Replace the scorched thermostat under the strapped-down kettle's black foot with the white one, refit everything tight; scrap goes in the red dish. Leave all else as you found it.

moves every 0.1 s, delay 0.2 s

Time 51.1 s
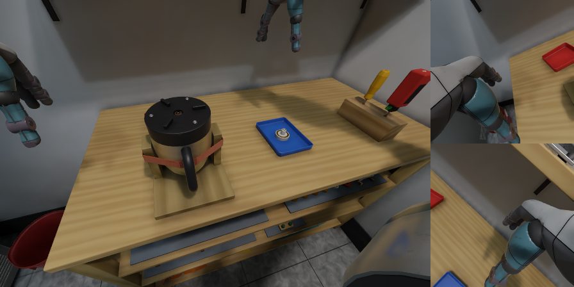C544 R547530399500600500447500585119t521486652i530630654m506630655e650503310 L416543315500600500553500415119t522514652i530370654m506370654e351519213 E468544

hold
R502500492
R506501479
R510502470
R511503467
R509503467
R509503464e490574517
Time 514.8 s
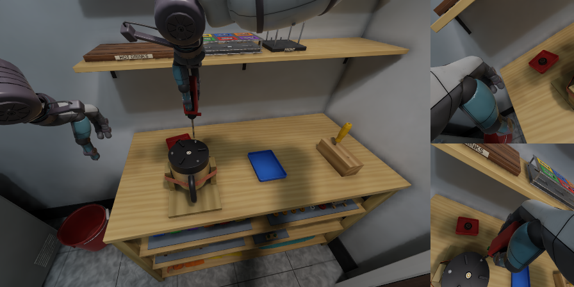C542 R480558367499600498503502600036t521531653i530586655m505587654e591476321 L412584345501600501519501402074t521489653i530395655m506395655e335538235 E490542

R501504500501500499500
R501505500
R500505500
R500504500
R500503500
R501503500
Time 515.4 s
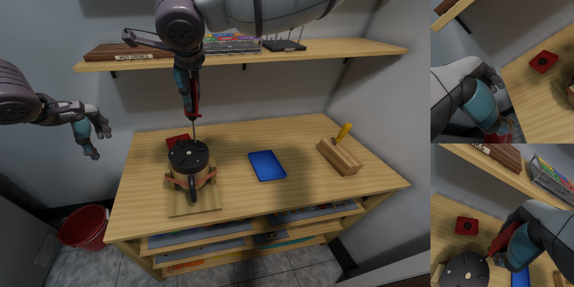C542 R480560367500600499503501600036t521531653i530586655m505587654e591477322 L412584345501600501519501402074t521489653i530395655m506395655e335538235 E490542

R501504500
R500504499
hold
R500502500
hold
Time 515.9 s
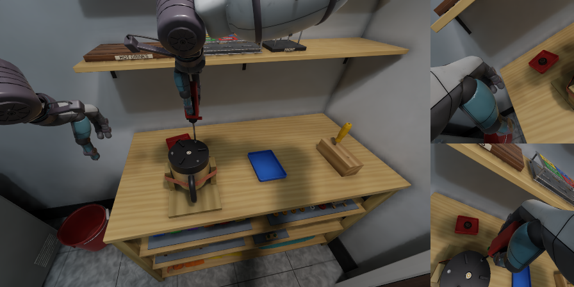C542 R480562367499600499503501600036t521531653i530586655m505587654e591478323 L412584345501600501519501402074t521489653i530395655m506395655e335538235 E490542

hold
hold
R500503500
hold
hold
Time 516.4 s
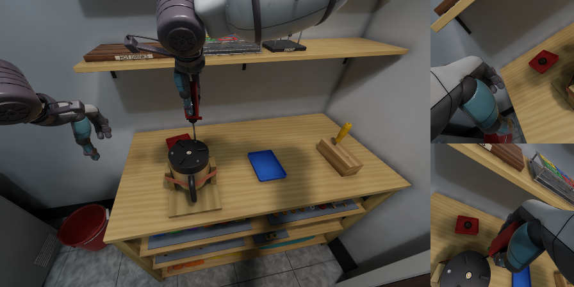C542 R480562367500600499502501600036t520531653i530586655m506587654e591478323 L412584345501600501519501402074t521489653i530395655m506395655e335538235 E490542

R500504500
hold
hold
R500505500t504537487
hold
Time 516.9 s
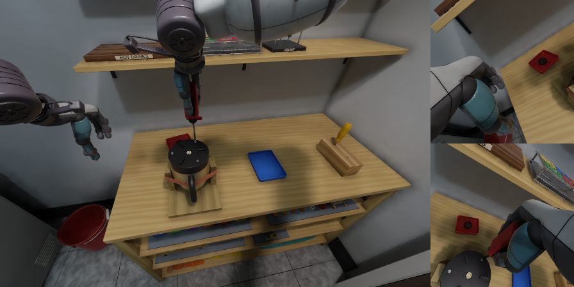C542 R480562367500600499502501600036t520531653i530586655m506587654e591478323 L412584345501600501519501402074t521489653i530395655m506395655e335538235 E490542

hold
R501505501
hold
hold
R500505500
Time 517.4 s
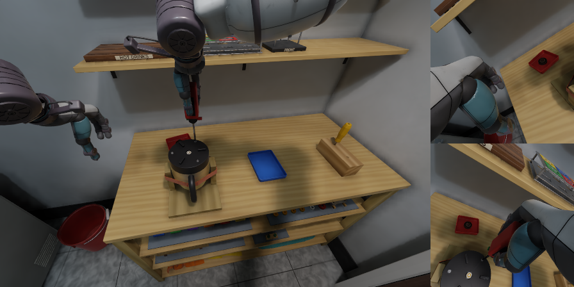C542 R480563367500600499502501600036t520531653i530586655m506587654e591479323 L412584345501600501519501402074t521489653i530395655m506395655e335538235 E490542

hold
hold
hold
hold
R501505501
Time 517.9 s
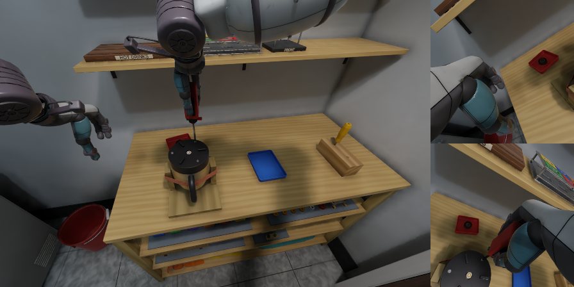C542 R480563367500600499502501600036t520531653i530586655m506587654e591479323 L412584345501600501519501402074t521489653i530395655m506395655e335538235 E490542

hold
hold
R500505500
hold
hold
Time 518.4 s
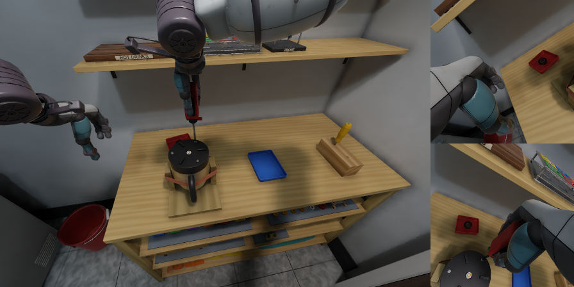C542 R480563367499600499502501600036t520531653i530586655m506587654e591479323 L412584345501600501519501402074t521489653i530395655m506395655e335538235 E490542

hold
hold
R500506500
hold
Rt505537487
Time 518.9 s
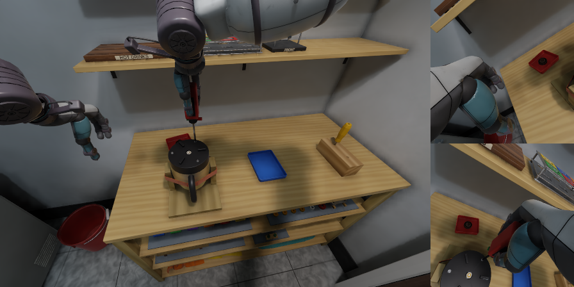C542 R480563367500600499502501600036t520531653i530586655m506587654e591479323 L412584345501600501519501402074t521489653i530395655m506395655e335538235 E490542

hold
R501505501
hold
hold
hold
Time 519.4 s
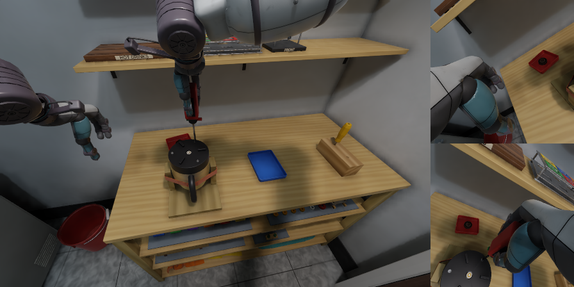C542 R480563367500600499502501600036t521531653i530586655m506587654e591479323 L412584345501600501519501402074t521489653i530395655m506395655e335538235 E490542

hold
hold
R500505500
R500506500
hold
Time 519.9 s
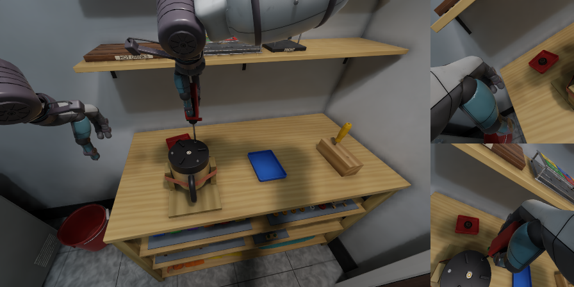C542 R480563367500600499502501600036t520531653i530586655m506587654e591479323 L412584345501600501519501402074t521489653i530395655m506395655e335538235 E490542

hold
hold
Rt509538487i499475492m500484495
hold
Rt514538487
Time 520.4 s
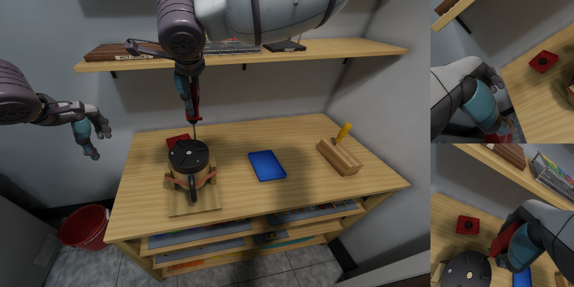C542 R480564367499600499501501600036t515531652i531584654m506589654e591479323 L412584345501600501519501402074t521489653i530395655m506395655e335538235 E490542

hold
Rt517538487i498478492m500482494
R502505501
R502502501500499500500t518539487
R502498501500494500500e505500497
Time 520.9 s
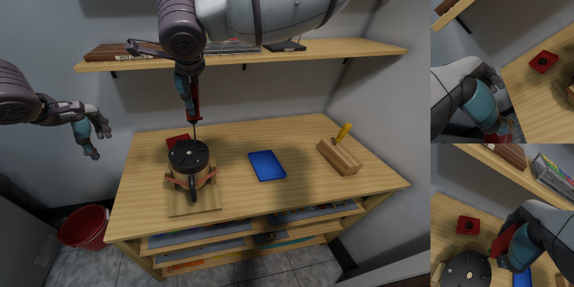C542 R480564367499600499500501600036t513530652i530583654m507590654e591479323 L412584345501600501519501402074t521489653i530395655m506395655e335538235 E490542

R502497500500491500500t519539487i499478493
R501497500500489500500
R501496500500488500500
R500495500501487500500
R500495500501488500500i499475492m500486496e512504497
